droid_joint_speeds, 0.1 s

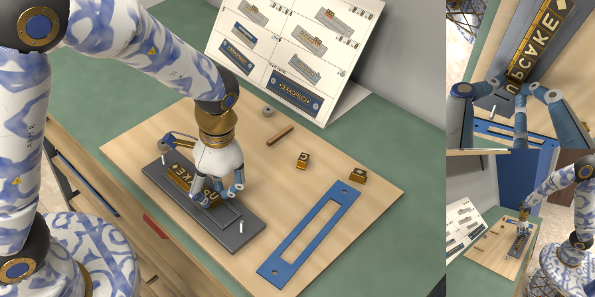R joints 3 15 5 125 -1 39 -5, 417 9 58, 0 1 -100, 99 13 0, 18, tips 0 -33 146, 6 5 146, -8 5 146. Torso joints 522. Base. Camera 103 -476 778, 39 58 -72, 82 -58 -2

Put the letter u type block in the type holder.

[-0.02, 0.05, 0.01, -0.04, -0.04, 0.08, -0.02, 0.98, 0.000, 0.000, 0.000, 0.000, 0.000, 0.000, 0.000, 0.000, 0.000, 0.000, 0.000, 0.000, 0.00]
